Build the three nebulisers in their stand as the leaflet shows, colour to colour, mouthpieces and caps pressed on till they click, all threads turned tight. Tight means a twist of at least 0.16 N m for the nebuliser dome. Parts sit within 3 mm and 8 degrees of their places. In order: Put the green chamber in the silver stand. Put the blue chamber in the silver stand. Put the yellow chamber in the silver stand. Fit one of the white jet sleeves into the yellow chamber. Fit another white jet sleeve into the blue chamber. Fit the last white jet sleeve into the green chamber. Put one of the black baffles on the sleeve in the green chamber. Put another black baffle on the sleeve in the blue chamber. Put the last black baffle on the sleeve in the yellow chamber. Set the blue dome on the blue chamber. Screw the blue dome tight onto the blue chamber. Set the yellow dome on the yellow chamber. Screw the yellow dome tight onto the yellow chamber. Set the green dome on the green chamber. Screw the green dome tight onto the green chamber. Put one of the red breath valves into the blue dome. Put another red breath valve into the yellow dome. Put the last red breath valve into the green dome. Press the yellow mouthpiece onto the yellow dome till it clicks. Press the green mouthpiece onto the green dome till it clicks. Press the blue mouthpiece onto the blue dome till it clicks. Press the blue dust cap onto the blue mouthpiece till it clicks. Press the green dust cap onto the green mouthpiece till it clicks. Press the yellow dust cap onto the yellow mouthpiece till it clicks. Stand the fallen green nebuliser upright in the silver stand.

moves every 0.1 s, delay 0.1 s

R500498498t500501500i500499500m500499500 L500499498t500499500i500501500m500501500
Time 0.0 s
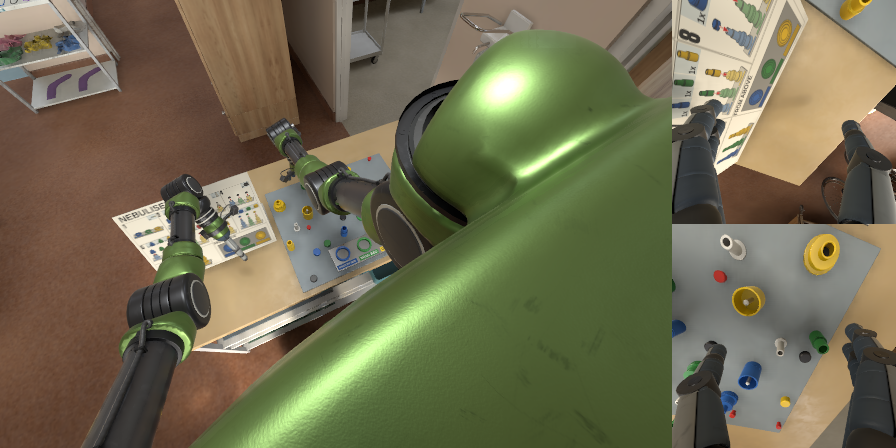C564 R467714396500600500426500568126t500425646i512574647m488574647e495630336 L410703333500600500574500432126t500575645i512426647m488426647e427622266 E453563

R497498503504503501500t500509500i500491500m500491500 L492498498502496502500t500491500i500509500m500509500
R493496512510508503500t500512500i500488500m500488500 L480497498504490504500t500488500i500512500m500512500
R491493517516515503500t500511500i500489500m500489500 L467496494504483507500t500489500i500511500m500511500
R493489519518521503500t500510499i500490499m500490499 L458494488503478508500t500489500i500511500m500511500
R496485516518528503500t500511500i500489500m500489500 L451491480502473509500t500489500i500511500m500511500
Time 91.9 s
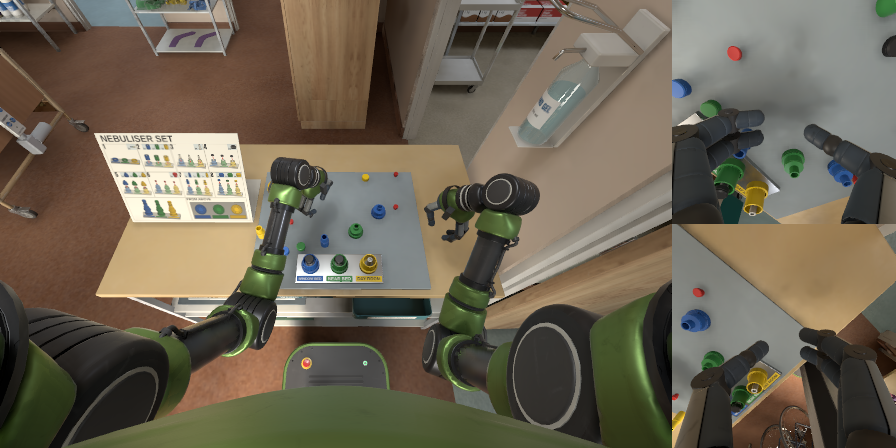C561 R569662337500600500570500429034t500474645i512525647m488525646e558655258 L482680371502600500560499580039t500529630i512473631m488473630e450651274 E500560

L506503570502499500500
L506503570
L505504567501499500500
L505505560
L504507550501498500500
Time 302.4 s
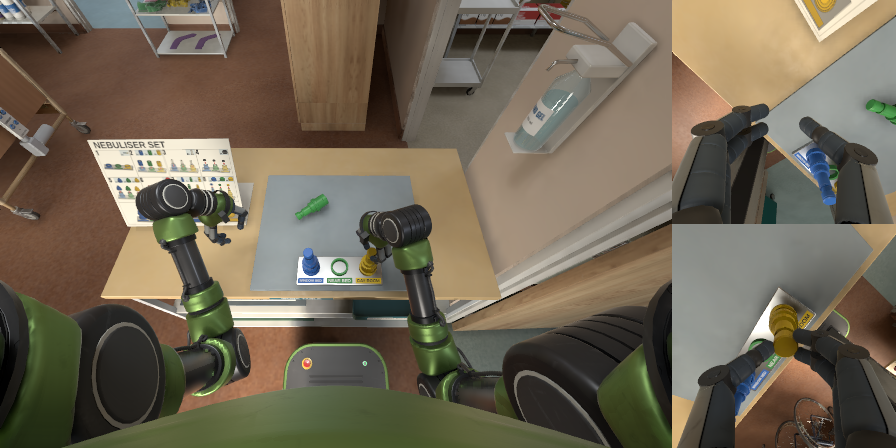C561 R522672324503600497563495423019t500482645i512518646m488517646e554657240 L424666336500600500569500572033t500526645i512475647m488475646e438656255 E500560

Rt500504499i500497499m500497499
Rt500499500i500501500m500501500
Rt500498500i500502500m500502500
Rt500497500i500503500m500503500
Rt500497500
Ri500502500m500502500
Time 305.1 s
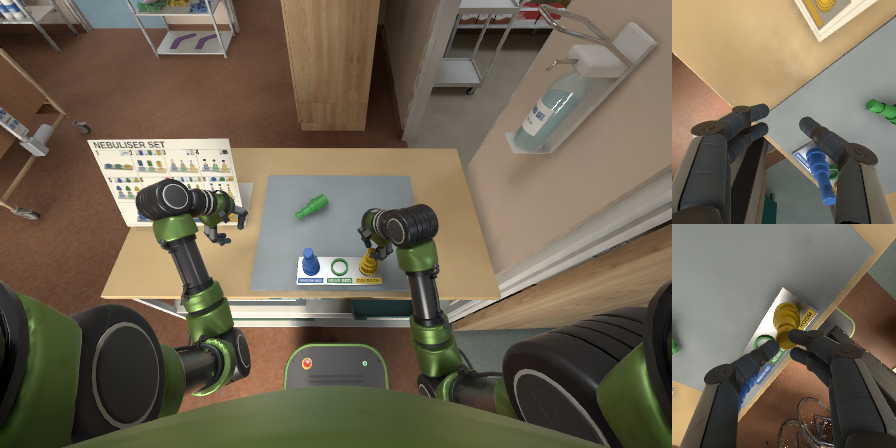C561 R522668325500600501563500422008t500487645i512512646m488513646e554657240 L424666336500600500569500572033t500526645i512475647m488475646e438656255 E500560

Rt500501500i500499500m500499500
Rt500507497i500495498m500495498
Rt500516493i500487495m500488495
Rt500525485i500480490m500480490
Rt500496502i500502501m500503501
Rt500490505i500506503m500506503
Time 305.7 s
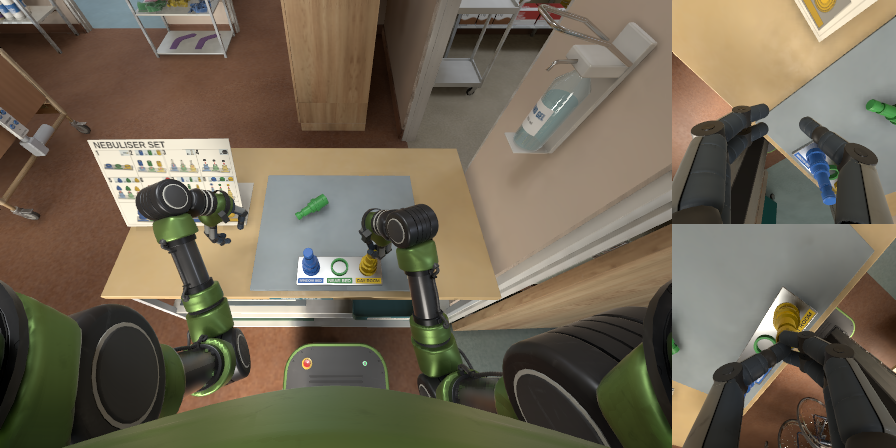C561 R522667325500600501563501422000t500499640i512503643m488504643e554657240 L424666336500600500569500572033t500526645i512475647m488475646e438656255 E500560

hold
hold
R501502499
R501506499
R500511499
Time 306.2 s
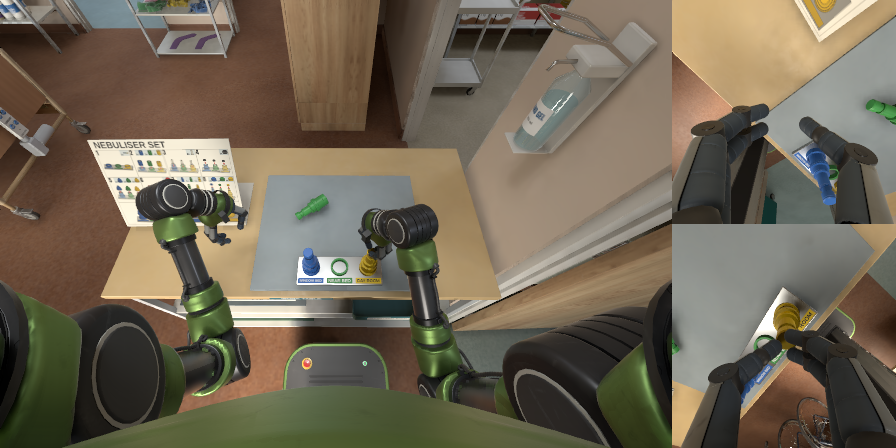C561 R522668325500600501563501422003t500489645i512509646m488510646e554657240 L424666336500600500569500572033t500526645i512475647m488475646e438656255 E500560

R500514499
R500517498m500501501
R500521499i500503502
R501524499
R501527499t500505498i500501501m500502501
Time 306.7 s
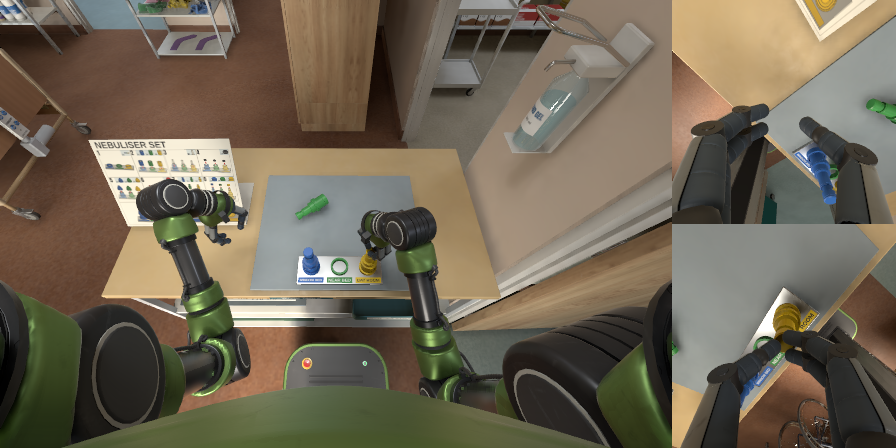C561 R522670326500600502563502422002t500488645i512507644m488508644e555657240 L424666337500600500569500572033t500526645i512475647m488475646e438656257 E500560

R501529499t500511496i500497500m500497500
R501531500t500519491i500491497m500491497
Rt500528484i500483493m500483493
Rt500532478i500479489m500479490
Rt500527482
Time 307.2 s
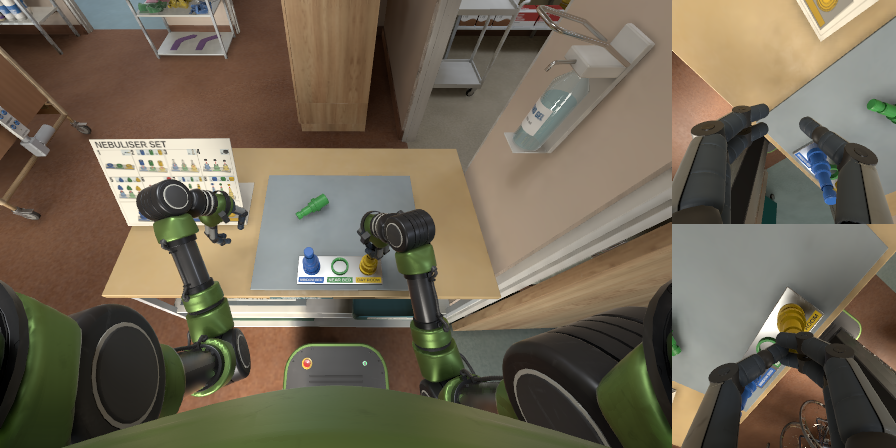C561 R522672327499600504563504422000t500498639i512500640m488500639e555656238 L425666337500600500569500572033t500526645i512475647m488475646e439656256 E500560

Rt500520488i500485492m500486493
Rt500512495i500491497m500492497
Rt500509498i500494499m500495499
Rt500506500i500496500m500497501
Rt500502501i500499500m500499501
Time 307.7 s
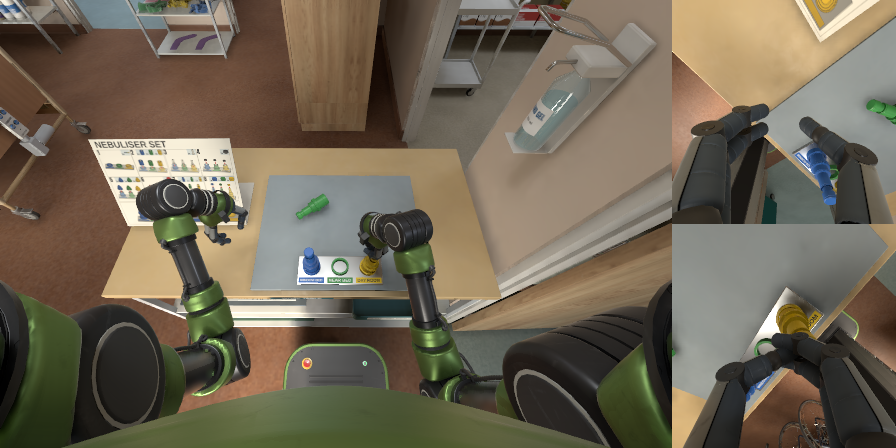C561 R522673326500600502563501422000t500506634i512496639m488496638e555656238 L425666337500600500569500572033t500526645i512475647m488475646e439656256 E500560

R504518496t500498503i500501502m500502502
R505514496t500495506i500505504m500505504
R505509495t500491507i500508505m500509505
R504504496t500488509i500511506m500511506
R504500496t500487509m500512506
R503496497m500511506
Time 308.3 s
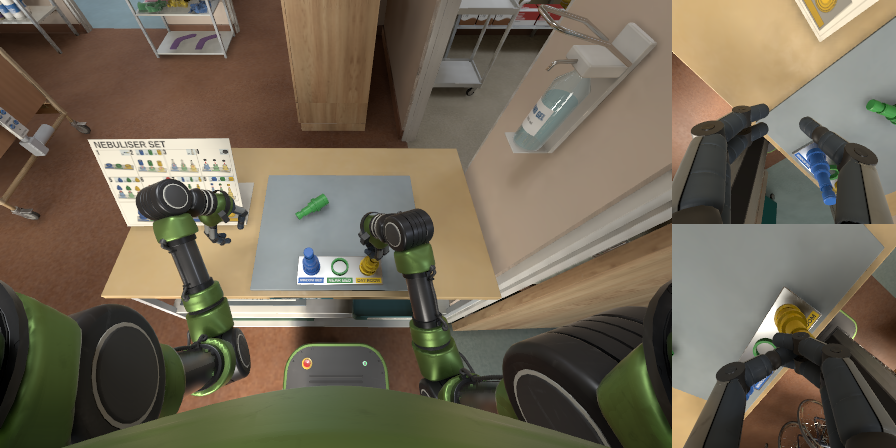C561 R522672326500600501563501422000t500505636i512497640m488497639e555656238 L425666337500600500569500572033t500526645i512475647m488475646e438656256 E500560

R502494497t500481511i500513507m500512507
R501494498t500483509m500512507
Rt500485507
hold
hold
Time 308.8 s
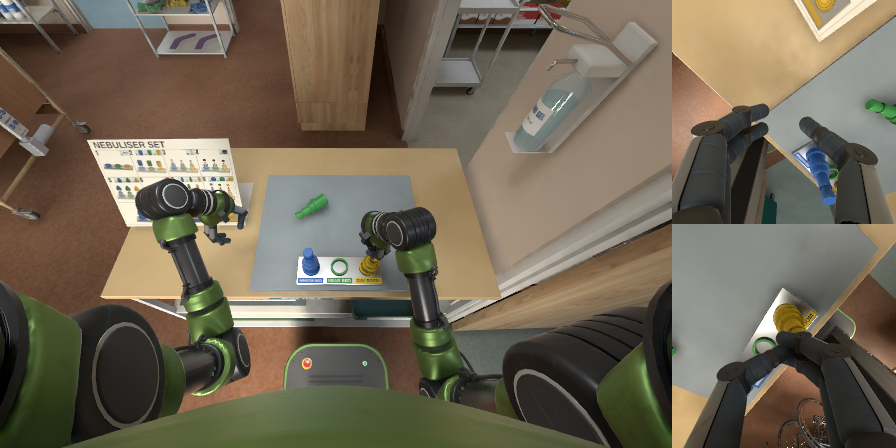C561 R522670325500600501563500422000t500503639i512501643m488500643e554656238 L424666336500600500569500572033t500526645i512475647m488475646e438656255 E500560

hold
Rm500511504
Rt500485506i500511504
R500498499t500484506
R500496499m500512505
R500492499i500512505 L500499499
R501488499t500483506m500513505
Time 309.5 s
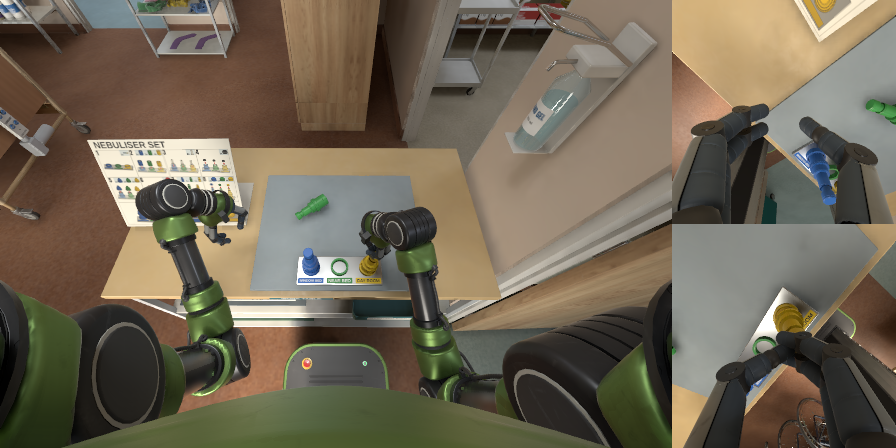C561 R522670325500600501563500422000t500503639i512501643m488500643e554656238 L424666336500600500569500572033t500526645i512475647m488475646e438656255 E500560

R501486497499500499500t500475506i500521505m500521505
R502486493497500498500t500466506i500529505m500530505
R503489490497500498500t500462504i500532503m500535503
R504492487t500474500i500526500m500526500
R504496486t500485500i500516499
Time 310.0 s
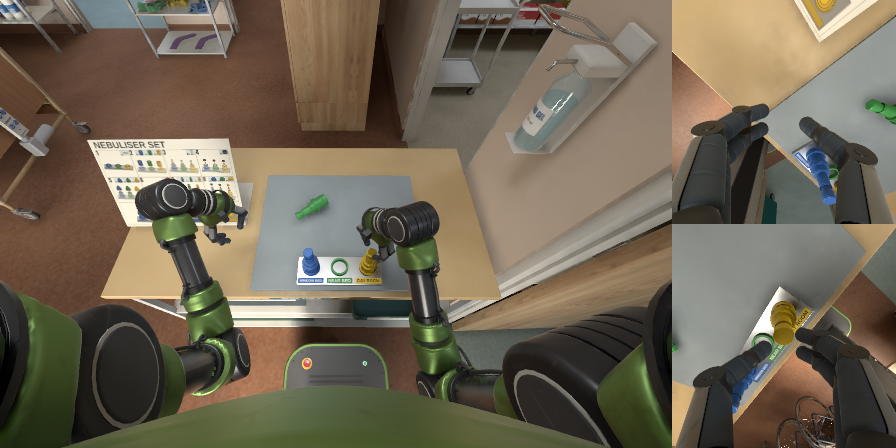C561 R523665323501600499563498423036t500473645i512525648m488525648e554657241 L424666336500600500569500572033t500526645i512475647m488475646e438656255 E500560

R504499486i500508499m500507499
R503500489t500499501
Ri500500499
Ri500499500m500499500
Ri500499500
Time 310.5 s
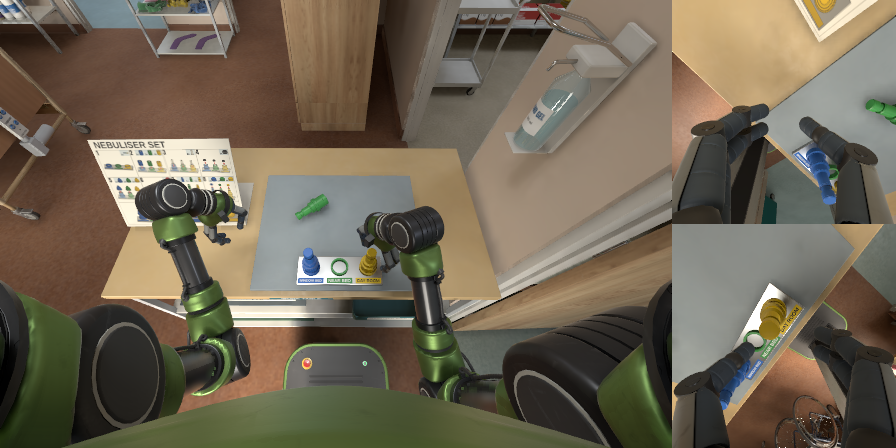C561 R524664319502600498563497422065t500458645i512540647m488541647e555656238 L424666336500600500569500572033t500526645i512475647m488475646e438656256 E500560

hold
Rt500501501
hold
Rt500501500
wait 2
R500498499 L501499499
R500493499e499495502 L501494499e500494500
R500485499e499486502 L501485499e500486500
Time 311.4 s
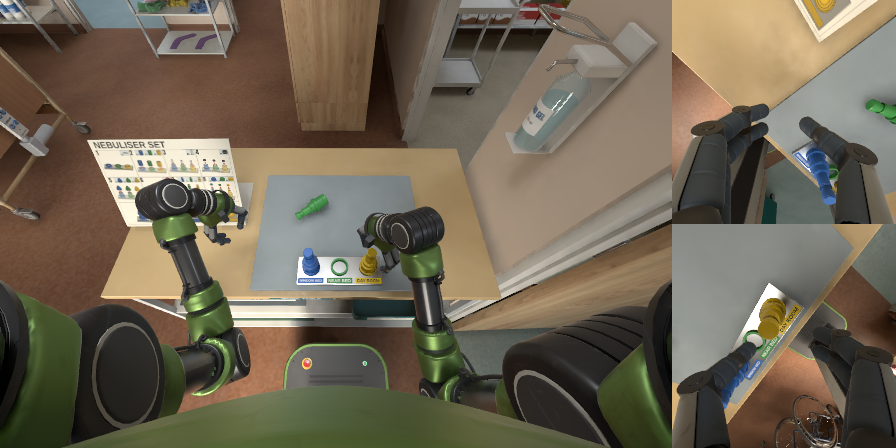C561 R524664319502600498563497422063t500460645i512540647m488540647e555656238 L424666336500600500569500572033t500526645i512475647m488475646e438656255 E500560

R500476499e499478503 L500475499e500478501
R500469499e499474504 L500468499e499473503
R501468499e499472504 L500467499e499472503
R501468499e499472504 L500468499e499472502
R501471499e499472502 L500471499e500472501
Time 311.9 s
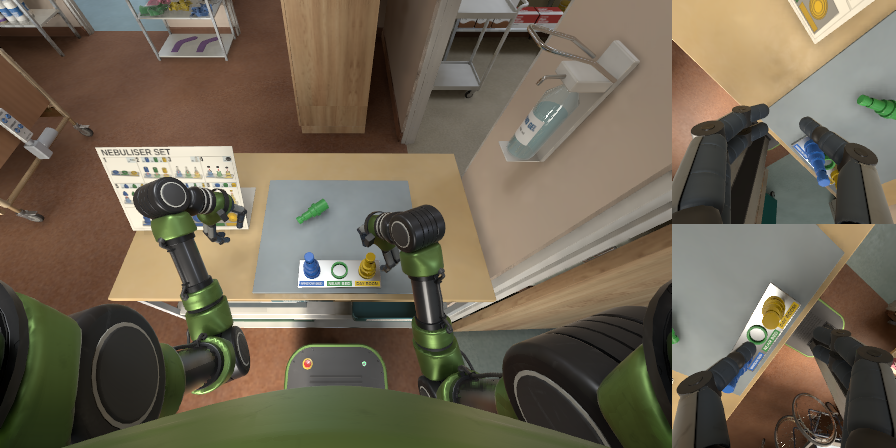C561 R524663319502600498563497422063t500460645i512540647m488540647e554658239 L424664336500600500569500572033t500526645i512475647m488475646e438657256 E500560

R500472499e500472501 L500472499e500472500
R500476499e501472498 L501476499e501472498
R500484499e501477496 L501484499e501478496
hold
hold
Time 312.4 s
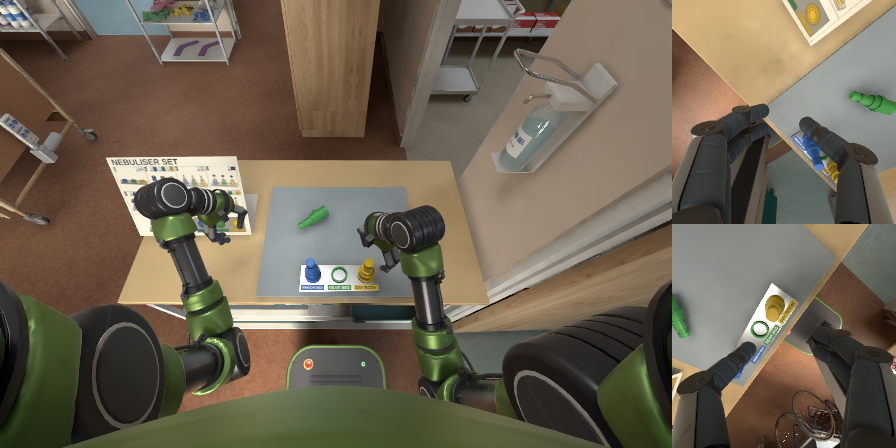C561 R524664319502600498563497422063t500460645i512540647m488540647e554657239 L424665336500600500569500572033t500526645i512475647m488475646e438656256 E500560

hold
hold
R507499501t500496500i500503499m500503499 L502498500500504501500t500506500i500493500m500493500
R515501504500499500500 L504499502501508502500t500507500
R528506509500498500500i500503500m500503500 L507501504501512503500
R539512514 L509504506502514503500
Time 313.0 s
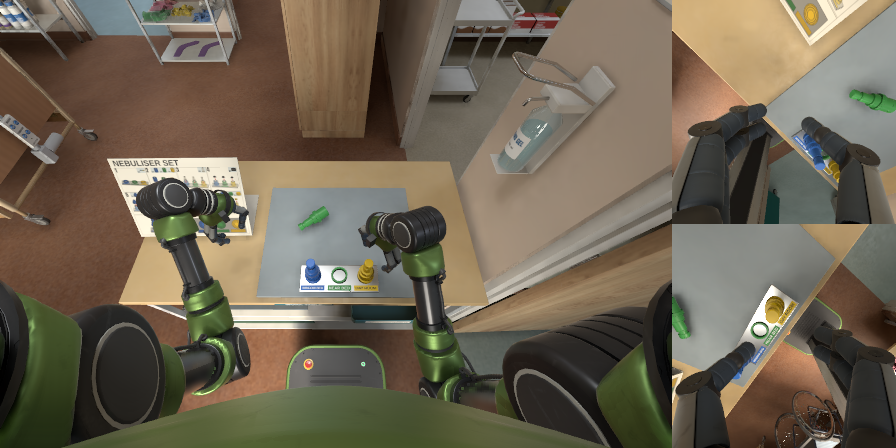C561 R525664319502600498563497423067t500458645i512541646m488541646e555656238 L425666337499600500572501570041t500530645i512471647m488471647e438656256 E500560

R549518518501498501500 L511507508502515504500
R555521521501497501500 L513510510503517504500
R558523521 L516512512503518503500
R559524522501497500500 L518515513503519503500
R558524521501497500500 L519517514503520503500
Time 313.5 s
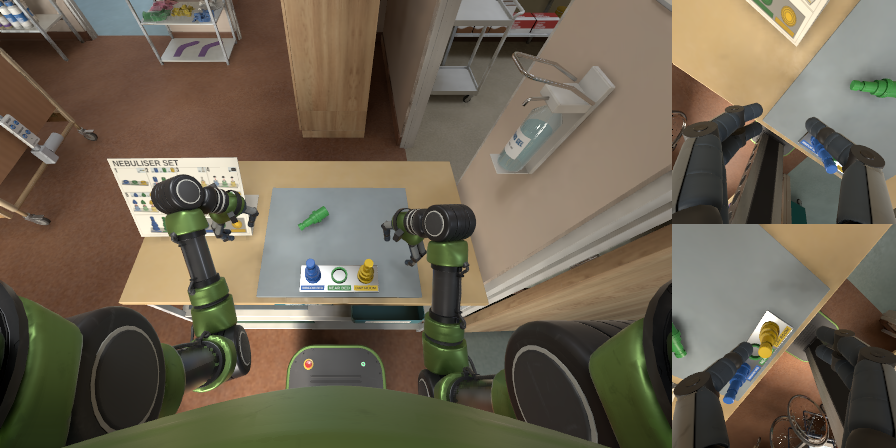C561 R544671327501600498566498425070t500456645i512543647m488543647e553656239 L429669340495600503585503553047t500533645i512469647m488469647e438655257 E500560

R556524521502497500500 L520518515504521503500
R550524518 L520518515504522502500
R542523515501498500500 L520518515505522501500
R529520510501498500500 L519518515505523501500
R519516506501498500500 L519518515506523500500
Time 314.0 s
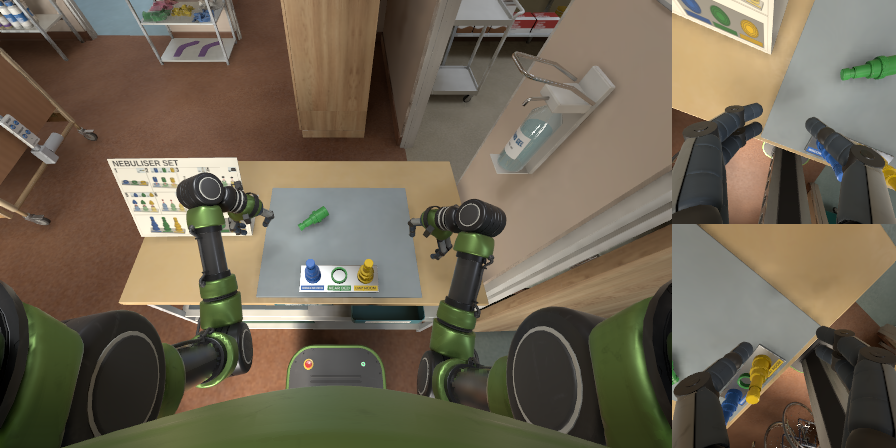C561 R565681335500600499568499427070t500456645i512543647m488543647e553657245 L437676347493599510596504527047t500533645i512469647m488469647e439655259 E500560

R509511503 L519518515506524500500
L519518515506524499500
L519519515506524499500
R500500499 L519519515507524498500
L519519515507524497500
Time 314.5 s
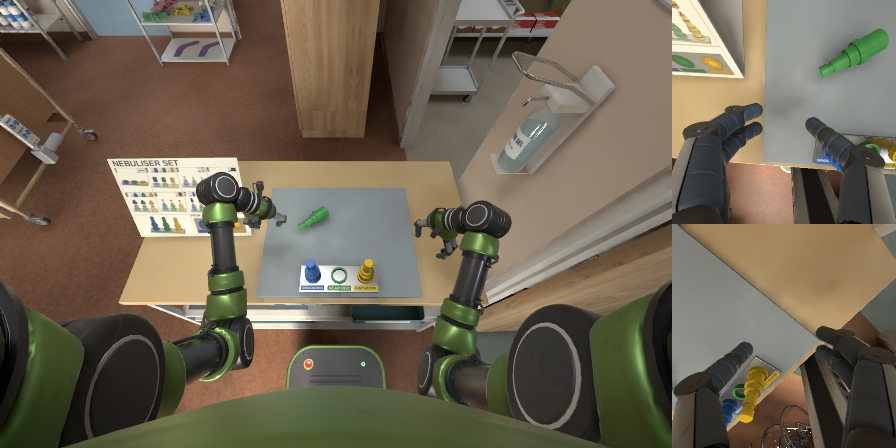C561 R569685337500600500570500428070t500456645i512543647m488543647e554657247 L444684354497598519600504495047t500533645i512469647m488469647e440655262 E500560

L519518515507523497500
L518518515507523496500
L518518515507522495500
L518518516508522495500
L518519516508521495500
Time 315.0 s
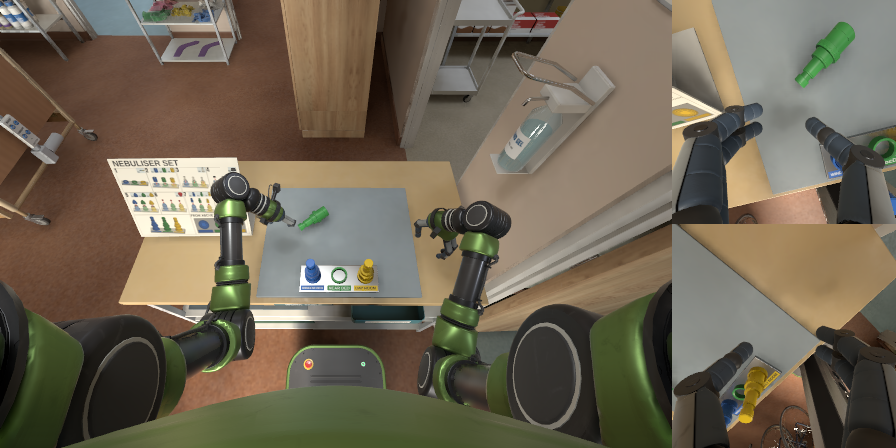C561 R569685337500600500570500428070t500456645i512543647m488543647e554657247 L452692360509596527593501463047t500533645i512469647m488469647e440653267 E500560

L517519515508521494500
L516518514507520494500
L515518512507519493500
L513516511507518493500
L511515509507517493500
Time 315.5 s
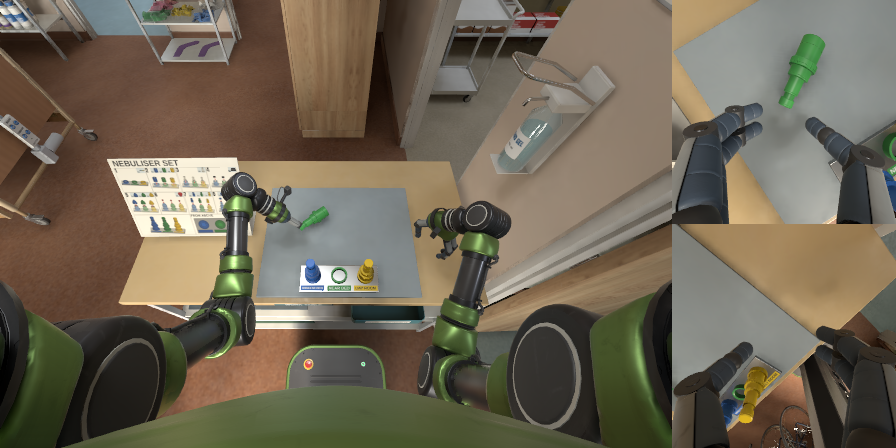C561 R569685337500600500570500428070t500456645i512543647m488543647e554657247 L459699367525591532579500439047t500533645i512469647m488469647e439651274 E500560

L508513507506516494500
L506512505506514494500
L504511504506513494500
L503509502505512494500
L501506501504511494500
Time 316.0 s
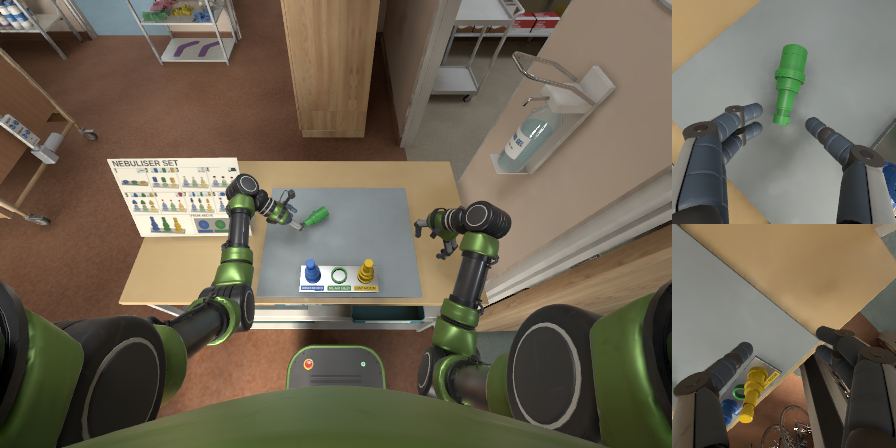C561 R569685337500600500570500428070t500456645i512543647m488543647e554657246 L463705370540586533564499423047t500533645i512469647m488469647e438649279 E500560

L500503500503507496500
L500501499502504498500
L500500499
hold
hold
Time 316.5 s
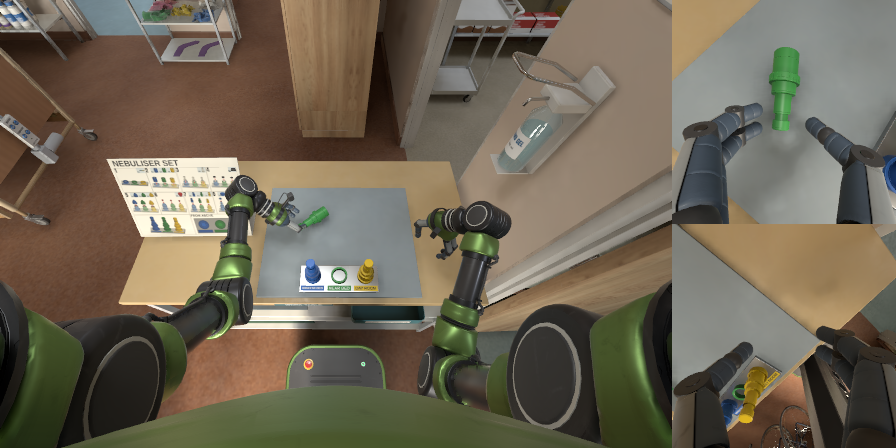C561 R569685337500600500570500428070t500456645i512543647m488543647e554657246 L463707370548582532556500417047t500533645i512469647m488469647e438648282 E500560

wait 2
L502506501t500498500i500502500m500502500
L505513503t500493499i500506499m500506499
L509521506t500497500i500503500m500502500
L511526508t500491498i500508498m500507498
L512526508t500502501i500498501m500498501
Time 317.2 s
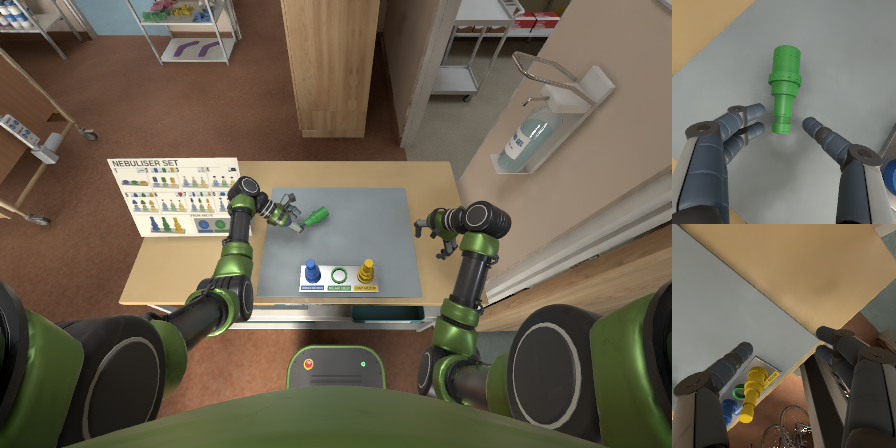C561 R569685337500600500570500428070t500456645i512543647m488543647e554657247 L465710372548582532556500417039t500528645i512472646m488472646e438647284 E500560

L511523507
L508518504i500496501
L506513503
hold
hold
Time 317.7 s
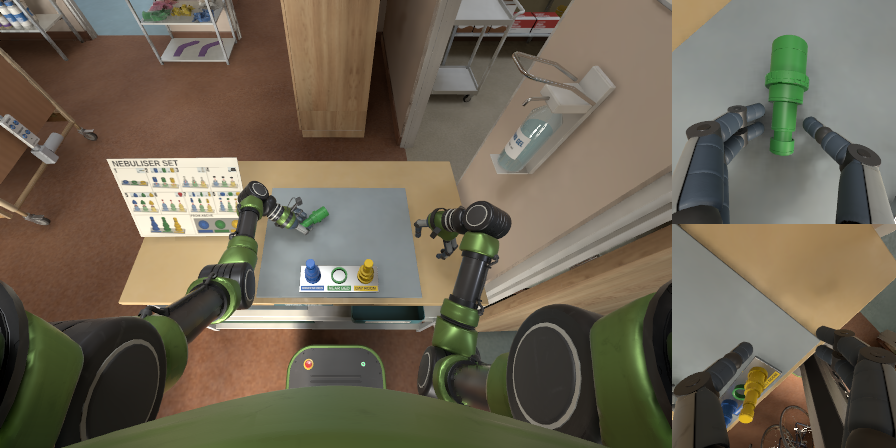C561 R569685337500600500570500428070t500456645i512543647m488543647e554657246 L469719374548582532556500417042t500530646i512471647m488471647e439644290 E500560

hold
Lt500496500i500505500m500505500
Lt500488500i500512500m500513500
Lt500488500i500512500
Lt500498499i500502499m500503499
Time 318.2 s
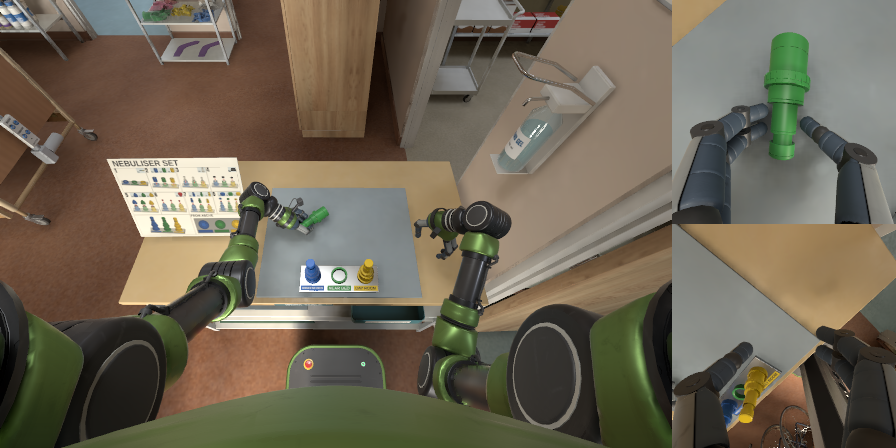C561 R569685337500600500570500428070t500456645i512543647m488543647e554657246 L469720375548582532556500417030t500524646i512477647m488477647e439643291 E500560

Lt500493497i500506498m500506498
Lt500487494i500510496m500510496
Lt500482494i500514496m500514496
Lm500513496
Lt500486495
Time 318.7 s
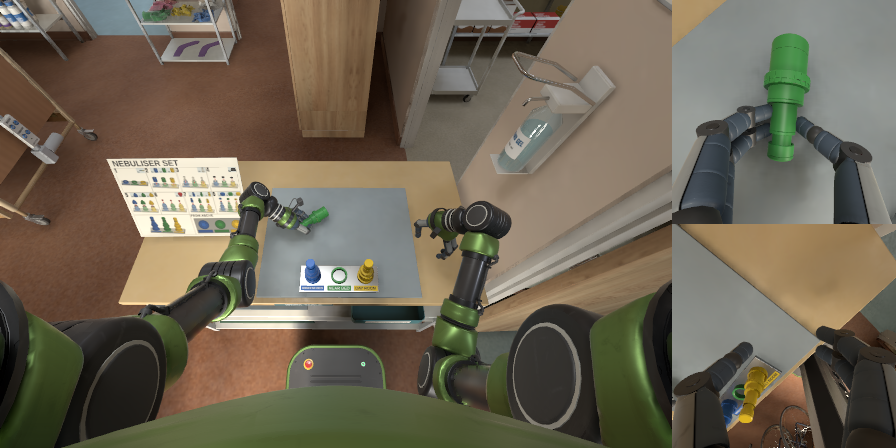C561 R569685337500600500570500428070t500456645i512543647m488543647e554657246 L469720375548582532556500417021t500519644i512480646m488481646e439643291 E500560

Lm500513495
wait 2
L500495499
L500491499
L500485499
L500482499
L500482499i500514495
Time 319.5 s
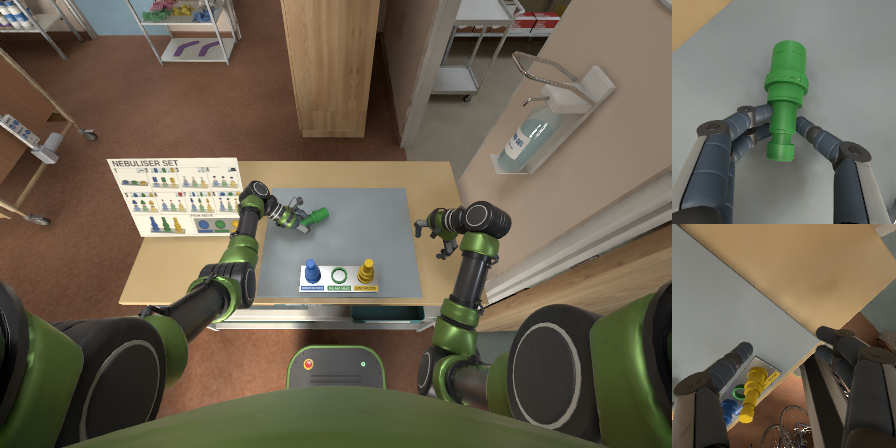C561 R569685337500600500570500428070t500456645i512543647m488543647e554657246 L469718375548582532556500417020t500519644i512480646m488482646e439644290 E500560

L500485499t500488496i500513496m500510497
L500490499t500486495i500514495m500511496
hold
hold
L499498499
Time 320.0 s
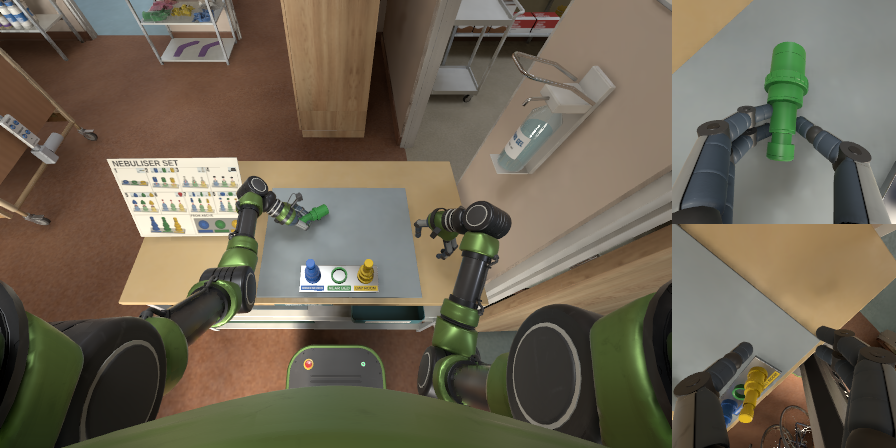C561 R569685337500600500570500428070t500456645i512543647m488543647e554657246 L469713375548582532556500417020t500519644i512481646m488482646e439645288 E500560

hold
hold
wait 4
L501496498497498501500
L502492497494495502500
L504488496491493503500
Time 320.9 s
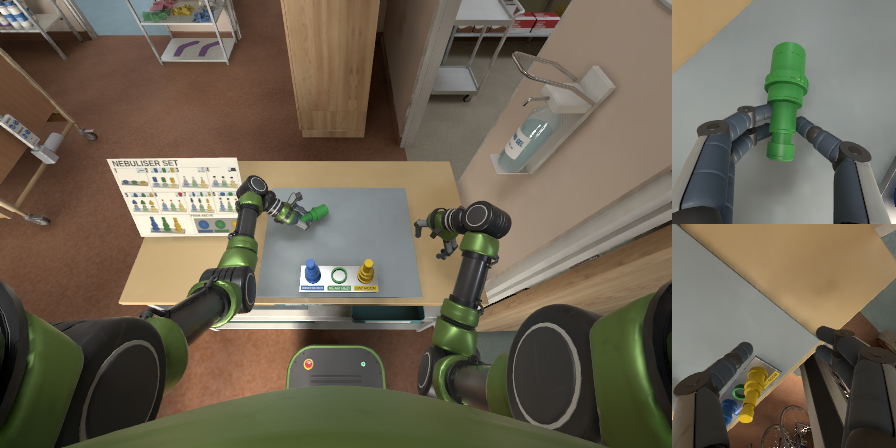C561 R569685337500600500570500428070t500456645i512543647m488543647e554657246 L469712375547583531557499418020t500519644i512481646m488482646e439645288 E500560

L505485494489492503500
L506482492487491503500
L507480491486490504500
L509479488485489504500
L511479486485488505500
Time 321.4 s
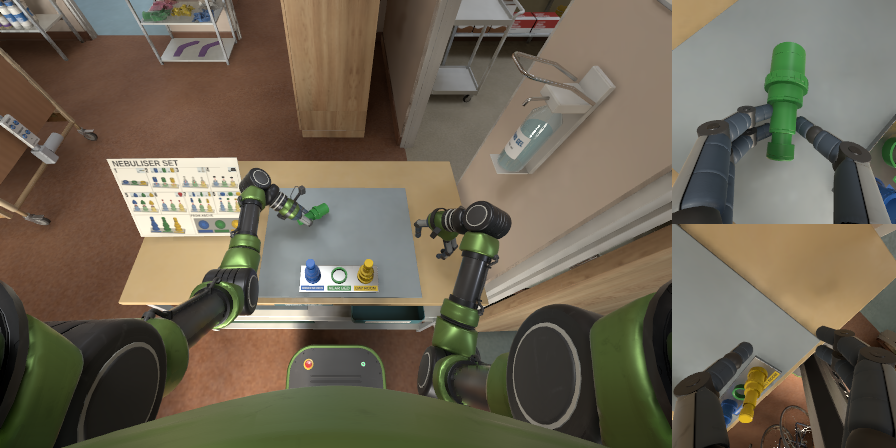C561 R569685337500600500570500428070t500456645i512543647m488543647e554657246 L471706372539589522566489426020t500519644i512481646m488482646e440645287 E500560

L513478484484488505500
L515478482483488505500
L517478480482488505500
L518479478481487506500
L520481476481487506500
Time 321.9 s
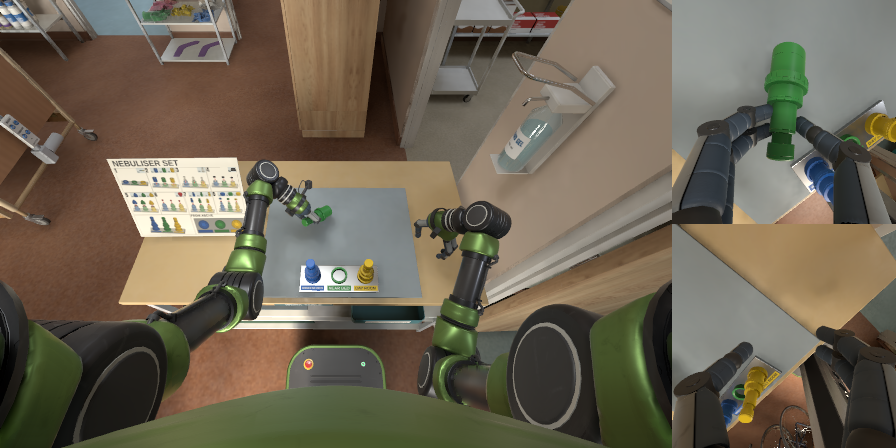C561 R569685337500600500570500428070t500456645i512543647m488543647e554657246 L476698365530595506579479442020t500519644i512481646m488482646e443646286 E500560

L521482474480487507500
L522484473480487507500t500487495i500515494
L523486471479487507500
L523488470479487507500
L522490469479487507500
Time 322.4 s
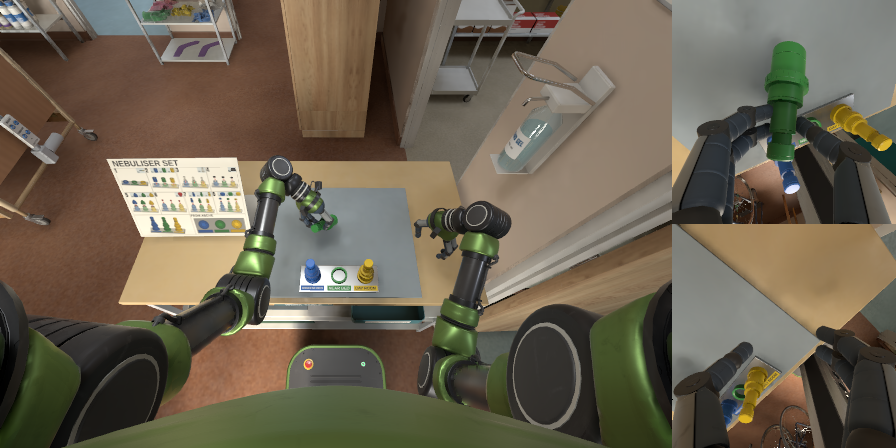C561 R569685337500600500570500428070t500456645i512543647m488543647e554657246 L485692355522596484590474464020t500519644i512481646m488482646e447647284 E500560

L521492469479487507500
L520495469480487507500
L519497470480487507500
L518499470480488507500
L516500471480488507500
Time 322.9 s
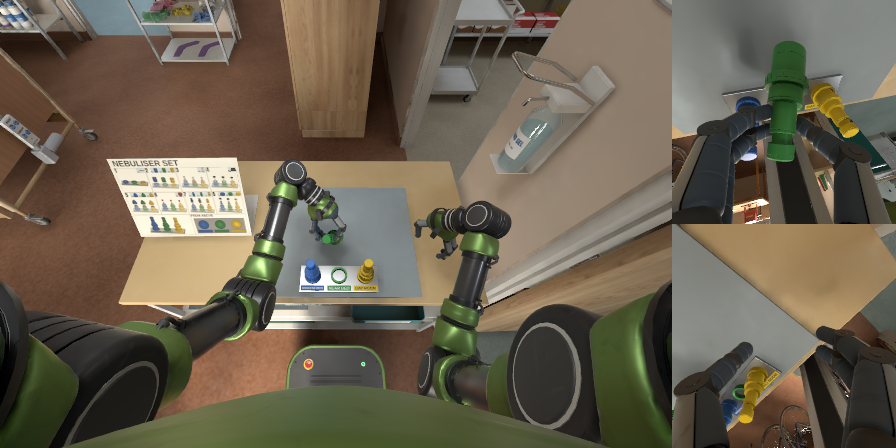C561 R569685337500600500570500428070t500456645i512543647m488543647e554657246 L493690342517591461597477488020t500519644i512481646m488482646e450648282 E500560

L514502472480489507500
L511504474481490507500
L509505476482490507500
L507506478483491507500
L505506480484491507500
